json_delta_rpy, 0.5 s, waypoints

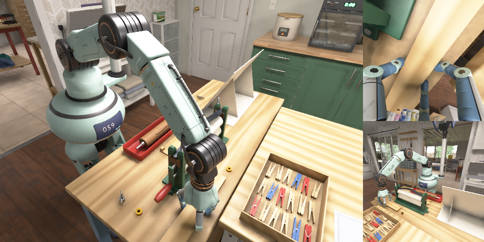R 615 -120 16, 0 -1 -100, 100 -1 0, 57, tips 0 -50 147, 25 17 145, -23 17 145. Base. Camera 754 -429 598, -45 68 -58, 83 56 2

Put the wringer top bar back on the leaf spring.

{"arm": {"position": {"x": -0.7, "y": 1.9, "z": 40.7}, "grip": 0.29, "thumb": {"thumb_x": 0.0, "thumb_y": 14.4, "thumb_z": -2.0}, "index": {"index_x": -0.9, "index_y": -9.3, "index_z": -2.0}, "middle": {"middle_x": 1.9, "middle_y": -11.2, "middle_z": -1.9}}, "base": {"forward": -0.2, "left": -0.1, "turn_left": 0.0}}
